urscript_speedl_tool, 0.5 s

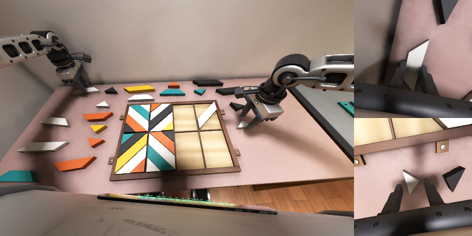R 267 374 253, 0 100 1, -14 -1 99, 45. L -448 391 451, 0 100 0, 16 0 -99, 30. Base. Head 4 55. Camera 415, 0 82 57, 100 0 0

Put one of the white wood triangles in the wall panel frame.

speedl(in_tool([0.000, 0.000, 0.000, 0.00, 0.00, 0.00]), a=5) # right
rq_move(150) # right
speedl(in_tool([0.001, 0.000, -0.028, 0.00, 0.00, 0.00]), a=5) # left
rq_move(210) # left
set_base([0.000, 0.000, 0.000])
set_head([0.00, 0.00])
